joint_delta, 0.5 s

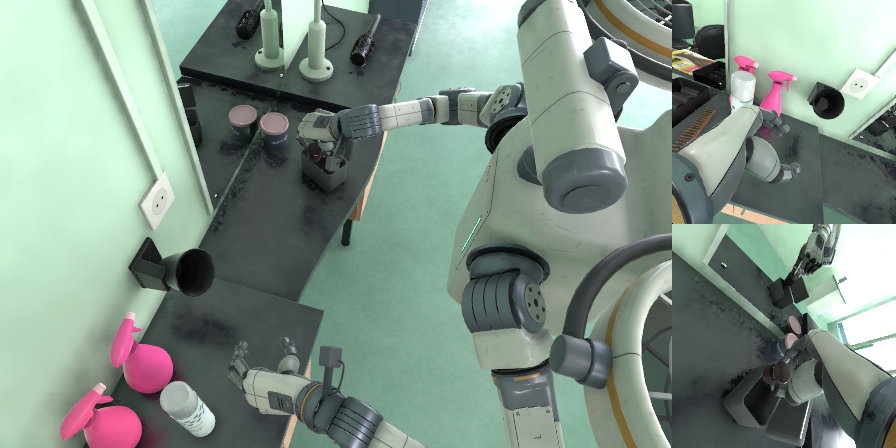R joints 22 46 -35 123 9 -91 47, 446 -247 136, 7 -27 -96, 98 -16 12, 18, tips 14 23 124, 15 69 125, 7 45 63, -10 43 56, -22 42 51. L joints -51 51 37 133 65 -29 59, 373 262 205, 40 -70 -59, -87 -49 0, 52, tips 15 -13 124, 24 -80 126, 6 -81 126, -10 -41 66, -21 -39 59. Torso joints 591. Camera 228 479 973, 11 -54 -84, -96 -28 5

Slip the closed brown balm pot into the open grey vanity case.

R505447491467381382597485t502518495i503480494m500500500r500500500l501499501 L500500500500500500500501t500501500i500500500m500500500r500500500l500500500
